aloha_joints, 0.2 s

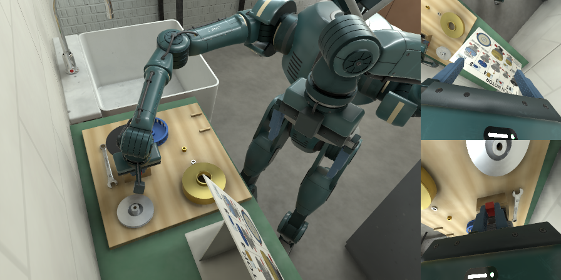R joints 89 22 -103 56 87 -96 149, 571 -241 90, -14 -31 -94, 91 -42 0, 17. L joints 139 22 -118 75 -46 98 -136, 471 134 412, 0 0 -100, 0 100 0, 110. Torso joints 433. Base. Camera 866 233 839, -52 -40 -75, -66 74 6
[2.431, 0.387, -2.053, 1.301, -0.800, 1.710, -2.369, 1.00, 1.560, 0.379, -1.792, 0.983, 1.511, -1.678, 2.606, 0.15, 0.433, 0.000, 0.000, 0.000]

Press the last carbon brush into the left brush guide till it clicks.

[2.431, 0.386, -2.053, 1.302, -0.800, 1.709, -2.368, 1.00, 1.559, 0.377, -1.791, 0.981, 1.510, -1.679, 2.604, 0.00, 0.434, 0.000, 0.000, -0.001]
